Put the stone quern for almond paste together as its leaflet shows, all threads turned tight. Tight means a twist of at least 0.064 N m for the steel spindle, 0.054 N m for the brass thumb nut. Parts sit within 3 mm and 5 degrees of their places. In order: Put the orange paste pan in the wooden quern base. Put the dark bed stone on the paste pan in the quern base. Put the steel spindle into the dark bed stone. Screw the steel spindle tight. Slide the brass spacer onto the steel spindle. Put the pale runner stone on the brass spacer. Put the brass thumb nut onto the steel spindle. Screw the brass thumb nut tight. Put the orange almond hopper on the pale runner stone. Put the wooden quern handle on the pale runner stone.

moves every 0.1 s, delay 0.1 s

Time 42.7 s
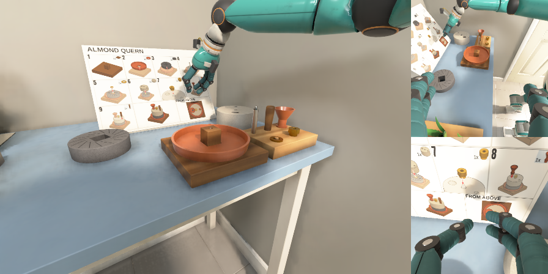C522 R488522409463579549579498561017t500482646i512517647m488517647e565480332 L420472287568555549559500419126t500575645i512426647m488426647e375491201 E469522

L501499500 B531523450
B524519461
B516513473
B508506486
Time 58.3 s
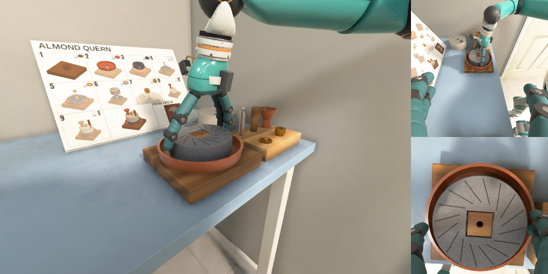C522 R495537340487598514570499572126t500417641i512579644m488578644e577482328 L420472287568555549559500419126t500575645i512426647m488426647e373491205 E469522

R500478500m500499500e498486502
R500483500t500504502
R500491500t500502501
Ri500500501
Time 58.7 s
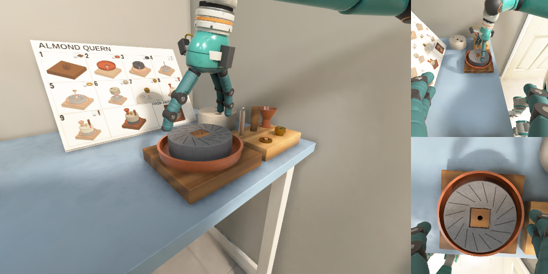C522 R495527340487598514570499572126t500420643i512578644m488578644e577476329 L420472287568555549559500419126t500575645i512426647m488426647e373490205 E469522

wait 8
Rt500501501i500499500m500499501
Rt500503502i500497501m500498502
Rt500504502i500496501m500497502
Ri500497502m500497502
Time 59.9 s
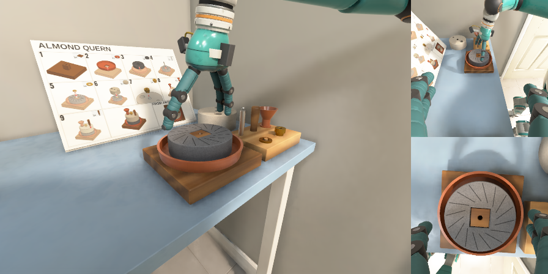C522 R495527340487598514570499572126t500422644i512577645m488577645e577476329 L420472287568555549559500419126t500575645i512426647m488426647e372490205 E469522

Ri500498501
hold
hold
hold
R501500502501494499500t500509500i500492500m500491500
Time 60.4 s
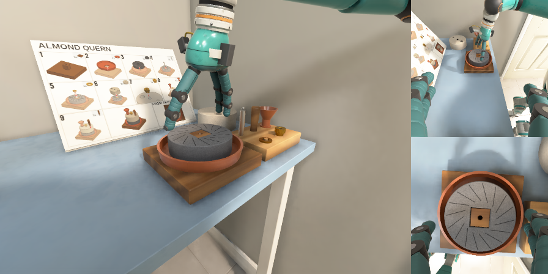C522 R495527340487598514570499572126t500425645i512574647m488574647e577476329 L420472287568555549559500419126t500575645i512426647m488426647e372490205 E469522

R503499503502487497500t500512500i500488500m500488500
R505497505503476496500t500512500i500488500m500489500
R507496507503466494500t500509500i500489500m500490500
R508495508504460494500t500507500i500489500m500489500
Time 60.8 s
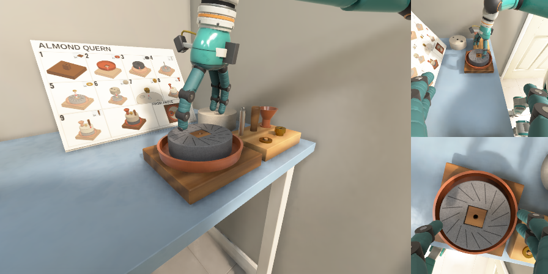C522 R497526341488598514548494587107t500437646i512561647m488562647e577475329 L420472287568555549559500419126t500575645i512426647m488426647e373490205 E469522

R509495508504457494500t500506500i500489500m500490500
R509496508504456493500t500505500i500489500m500490500
R508496509504456493500t500506500i500489500m500490500
R508495509504456494500t500507500i500488500m500489500e505492498
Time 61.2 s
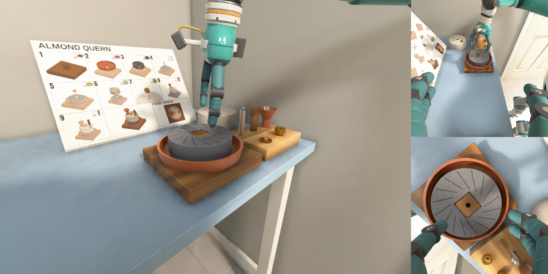C522 R500524344489599512494488599089t500444646i512550647m488552647e580473328 L420472287568555549559500419126t500575645i512426647m488426647e372490205 E469522

R509495509503456494500t500508500i500488500m500489500e505492498
R509496509503456494500t500509500i500488500m500489500e503494499
R509497508503456495500t500509500i500488500m500488500
R509495509503456495500t500509500i500488500m500488500
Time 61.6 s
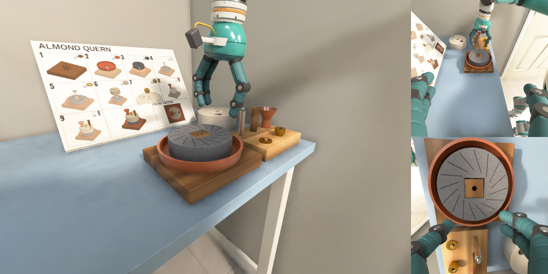C522 R504522348492599509428488568065t500454646i512535647m488537647e581470327 L420472287568555549559500419126t500575645i512426647m488426647e373490205 E469522

R509495508503456495500t500508500i500488500m500487500
R508496508502456495500t500511500i500494500m500492500
R508496509502456495500t500512500i500495500m500494500
R508496509502456496500t500512500m500496500
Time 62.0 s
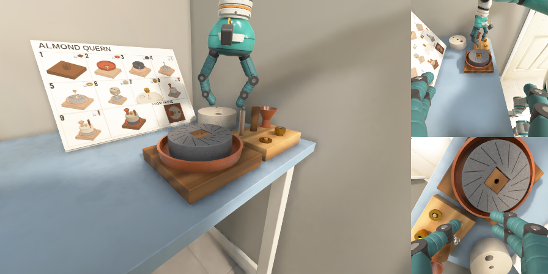C522 R508520352494600507401493510042t500465646i512523647m488525647e583469327 L420472287568555549559500419126t500575645i512426647m488426647e372490205 E469522

R509496508502455496500t500503499i500496499m500496499
R510497508502455496500t500511497i500490497m500489497e502495499
R509498509501456496500t500503499i500498499m500498499e502495499
R508500509501456496500t500511497i500494498m500493498
